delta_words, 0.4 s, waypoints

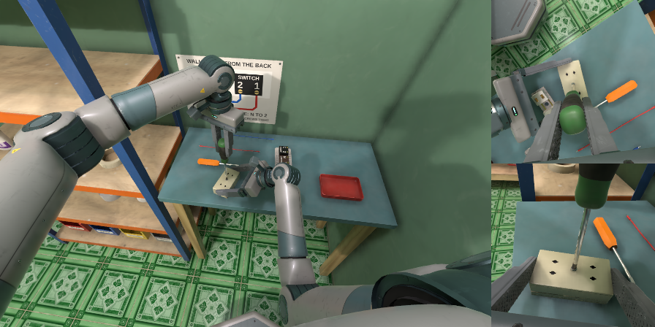R -68 691 506, -74 58 36, 43 0 90, 109. L -70 526 508, 0 100 0, -84 0 53, 29. Base. Head -17 49. Camera 723, 0 76 65, 100 0 0

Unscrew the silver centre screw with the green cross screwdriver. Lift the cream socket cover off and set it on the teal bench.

R down 1 tipaway 0 close 10 L left 1 down 3 ccw 58 close 10 B500500500
